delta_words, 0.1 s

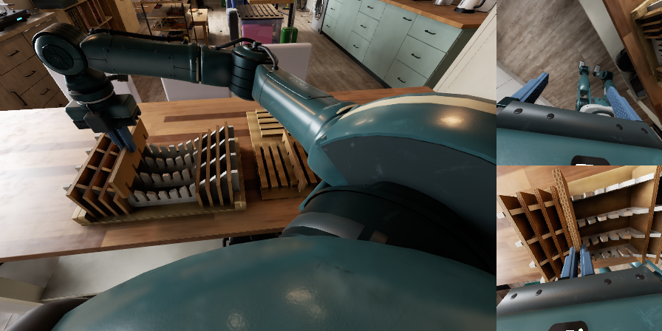R -286 320 340, 0 100 0, 99 0 11, 7. L -377 171 -50, 0 100 0, 70 0 72, 110. Base. Head -46 49. Camera 465, 0 75 66, 100 0 0

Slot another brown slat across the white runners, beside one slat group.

R right 1 down 5 away 1 tipaway 0 close 7 L right 0 B500500500
